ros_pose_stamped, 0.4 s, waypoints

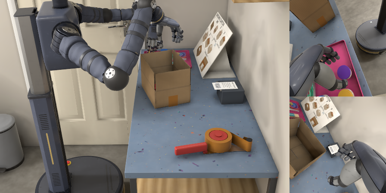R 501 -250 362, 8 4 -100, 87 49 9, 60, tips 15 9 125, 21 84 125, 4 84 125, -12 85 121, -27 87 109. L 512 401 90, -21 14 -97, 4 99 14, 59, tips 15 -10 125, 21 -84 126, 4 -84 125, -13 -84 122, -28 -87 109. Base. Camera 209 -1649 889, 11 87 -49, 99 -15 -4
right_pose: {position: {x: 0.5015, y: -0.2496, z: 0.3617}, orientation: {x: 0.502, y: 0.864, z: 0.038, w: 0.022}}
right_gripper: {position: 0.0599}
right_thumb: {thumb_x: 0.0148, thumb_y: 0.0092, thumb_z: 0.1245}
right_index: {index_x: 0.0206, index_y: 0.0840, index_z: 0.1251}
right_middle: {middle_x: 0.0040, middle_y: 0.0843, middle_z: 0.1250}
right_ring: {ring_x: -0.0122, ring_y: 0.0846, ring_z: 0.1214}
right_little: {little_x: -0.0270, little_y: 0.0873, little_z: 0.1092}
left_pose: {position: {x: 0.5115, y: 0.4009, z: 0.0900}, orientation: {x: -0.012, y: -0.992, z: -0.070, w: 0.104}}
left_gripper: {position: 0.0592}
left_thumb: {thumb_x: 0.0153, thumb_y: -0.0096, thumb_z: 0.1245}
left_index: {index_x: 0.0212, index_y: -0.0839, index_z: 0.1258}
left_middle: {middle_x: 0.0043, middle_y: -0.0837, middle_z: 0.1254}
left_ring: {ring_x: -0.0126, ring_y: -0.0839, ring_z: 0.1220}
left_little: {little_x: -0.0279, little_y: -0.0865, little_z: 0.1089}
base: {forward: 0.0000, left: 0.0000, turn_left: 0.000}

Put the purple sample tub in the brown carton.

right_pose: {position: {x: 0.5013, y: -0.2494, z: 0.3619}, orientation: {x: 0.502, y: 0.864, z: 0.038, w: 0.022}}
right_gripper: {position: 0.0600}
right_thumb: {thumb_x: 0.0149, thumb_y: 0.0094, thumb_z: 0.1246}
right_index: {index_x: 0.0206, index_y: 0.0839, index_z: 0.1251}
right_middle: {middle_x: 0.0038, middle_y: 0.0844, middle_z: 0.1258}
right_ring: {ring_x: -0.0121, ring_y: 0.0839, ring_z: 0.1211}
left_pose: {position: {x: 0.5118, y: 0.4019, z: 0.0394}, orientation: {x: -0.012, y: -0.992, z: -0.071, w: 0.104}}
left_gripper: {position: 0.0593}
left_thumb: {thumb_x: 0.0154, thumb_y: -0.0097, thumb_z: 0.1246}
left_index: {index_x: 0.0211, index_y: -0.0841, index_z: 0.1257}
left_middle: {middle_x: 0.0042, middle_y: -0.0832, middle_z: 0.1254}
left_ring: {ring_x: -0.0126, ring_y: -0.0831, ring_z: 0.1220}
left_little: {little_x: -0.0277, little_y: -0.0859, little_z: 0.1088}
